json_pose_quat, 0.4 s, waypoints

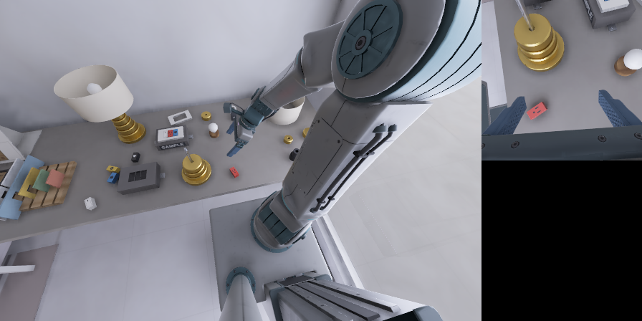R 388 92 144, 8 51 -85, 99 -16 0, 104. Base. Head -12 59. Camera -10 135 657, 51 -11 -85, -21 -98 0
{"arm": {"position": [0.388, 0.092, 0.144], "rotation": [0.176, -0.733, -0.624, -0.205], "gripper": 0.104}, "base": [0.000, 0.000, 0.000], "head": [-0.216, 1.024]}

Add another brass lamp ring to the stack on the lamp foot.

{"arm": {"position": [0.410, -0.053, 0.135], "rotation": [0.128, -0.846, -0.462, -0.234], "gripper": 0.092}, "head": [-0.218, 1.021]}
